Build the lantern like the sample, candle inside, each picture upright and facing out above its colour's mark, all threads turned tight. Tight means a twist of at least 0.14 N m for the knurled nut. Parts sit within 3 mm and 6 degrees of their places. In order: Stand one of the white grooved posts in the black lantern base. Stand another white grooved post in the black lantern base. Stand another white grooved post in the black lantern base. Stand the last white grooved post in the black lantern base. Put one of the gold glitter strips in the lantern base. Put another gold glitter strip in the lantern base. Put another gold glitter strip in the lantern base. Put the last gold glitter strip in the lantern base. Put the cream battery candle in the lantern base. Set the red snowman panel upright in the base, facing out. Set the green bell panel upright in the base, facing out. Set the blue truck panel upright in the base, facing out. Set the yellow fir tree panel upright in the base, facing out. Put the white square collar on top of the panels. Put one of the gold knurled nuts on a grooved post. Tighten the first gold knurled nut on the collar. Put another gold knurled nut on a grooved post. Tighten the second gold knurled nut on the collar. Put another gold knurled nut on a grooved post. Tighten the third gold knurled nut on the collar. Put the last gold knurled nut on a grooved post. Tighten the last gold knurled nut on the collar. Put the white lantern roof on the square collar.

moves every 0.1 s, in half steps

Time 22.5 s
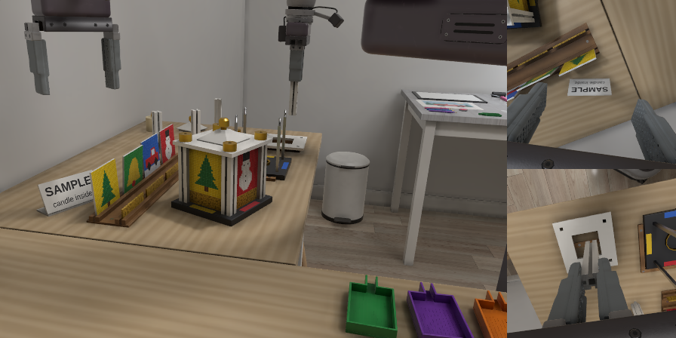C518 R525534525500600501480501402018e562421506 L436527419501600500427501432094e484420415

R484454397
R481454397499498498500
R483454399
R485458407498498501500
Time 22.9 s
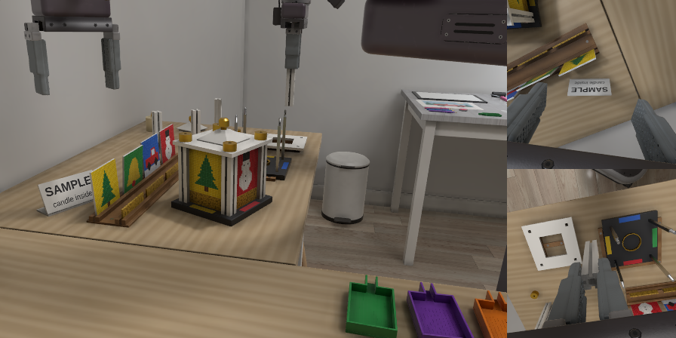C518 R521524504500600501481501402018e563413492 L436527419501600500427501432094e484420415

R488468428
R494478454
R500488477
hold
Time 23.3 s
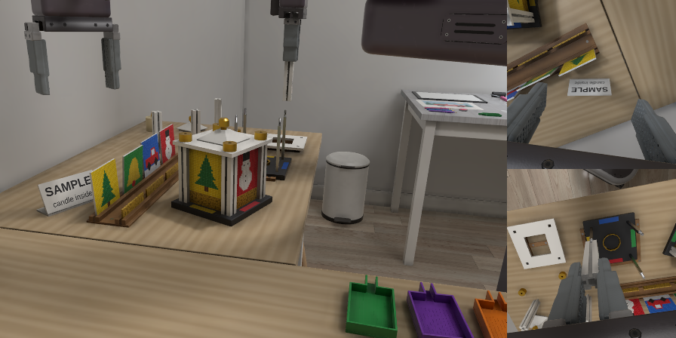C518 R519520495500600500482500402018e564409486 L436527419501600500427501432094e484420415

R502498499
hold
R502500499
R501508502
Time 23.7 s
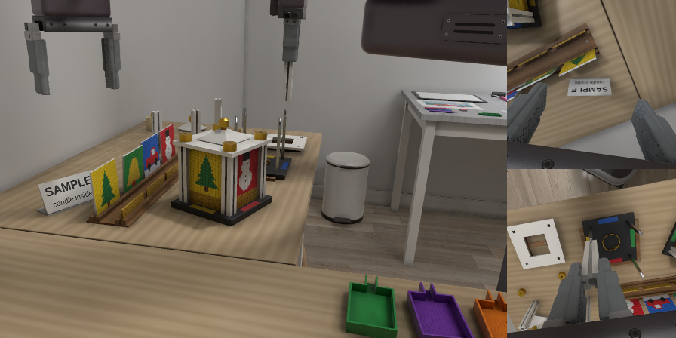C518 R519521495500600500482500402018e564410486 L436527419501600500427501432094e484420415

R500516503
R500522503502500499500
R500524503
R501524502500500500500
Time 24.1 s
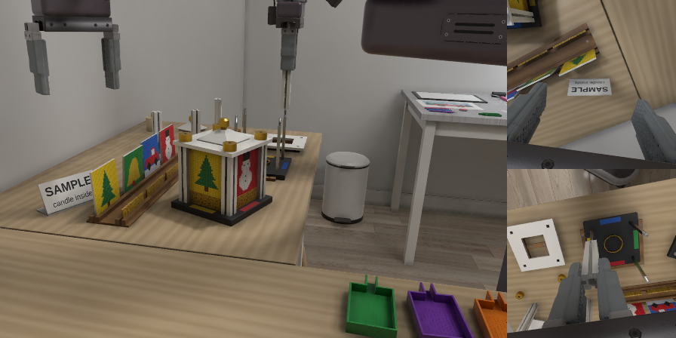C518 R518526496500600501482501402018e561413486 L436527419501600500427501432094e484420415

R503524500
R503522500
R503524500
R503538500
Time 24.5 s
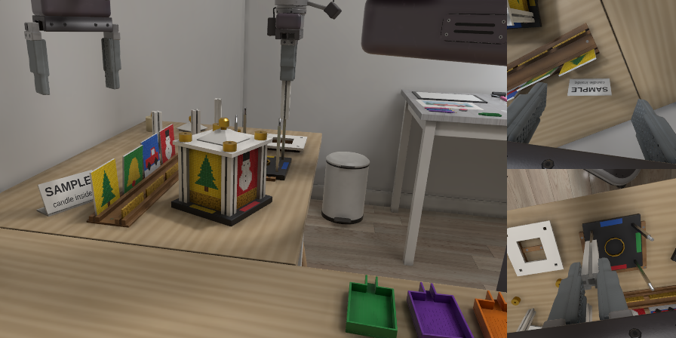C518 R519532496501600500482500402018e559416487 L436527419501600500427501432094e484420415

R503556500
R503574500
R503582500
R503572500
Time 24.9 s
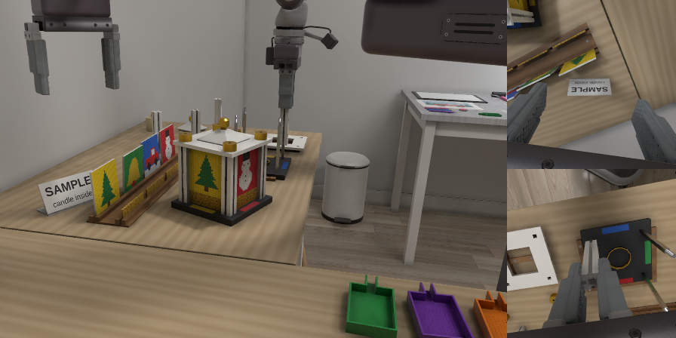C518 R519545496501600500482500402018e552427488 L436527419501600500427501432094e484420415

R503556500
R503534500
R503518500
R502508499
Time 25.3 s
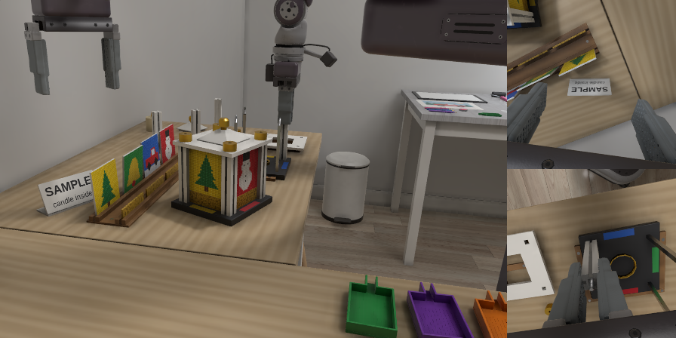C518 R519554496500600500482500402018e550434489 L436527419501600500427501432094e484420415

hold
hold
R503500500
R503500500500500500515
hold
